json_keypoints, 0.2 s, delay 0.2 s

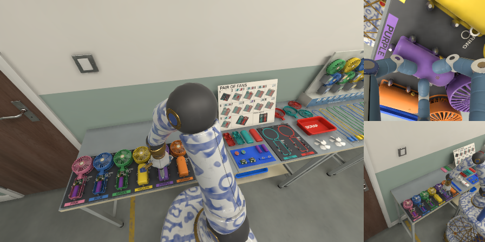R 362 167 33, 1 -1 -100, 100 0 1, 25, tips 0 -20 128, 19 11 130, -18 10 129. Base. Camera 17 134 730, 68 -14 -72, -20 -98 0
{"arm": {"points": [360.8, 167.5, 153.1, 339.3, 166.5, 32.9, 384.8, 166.6, 33.4], "thumb": [0.0, -20.0, 128.2], "index": [18.7, 10.6, 129.5], "middle": [-18.4, 9.5, 129.0]}, "base": [0.0, 0.0, 0.000]}

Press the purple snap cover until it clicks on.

{"arm": {"points": [367.6, 155.2, 177.3, 332.5, 152.1, 57.1, 404.5, 153.5, 57.5], "thumb": [0.0, -34.5, 136.3], "index": [30.3, 17.2, 137.1], "middle": [-30.2, 17.5, 136.8]}}
